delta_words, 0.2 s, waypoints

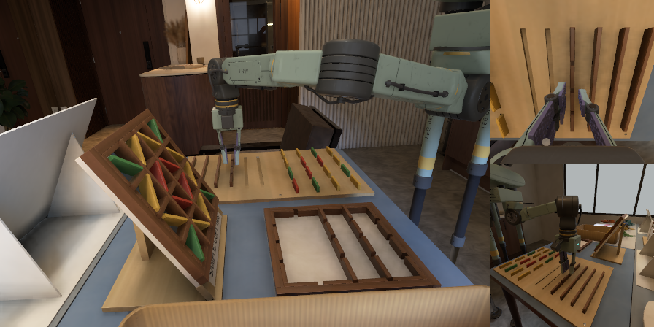R -59 309 808, 0 100 0, -100 0 -2, 21. Base. Camera 354, -2 38 92, 100 5 0

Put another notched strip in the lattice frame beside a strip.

R down 8 B500500500
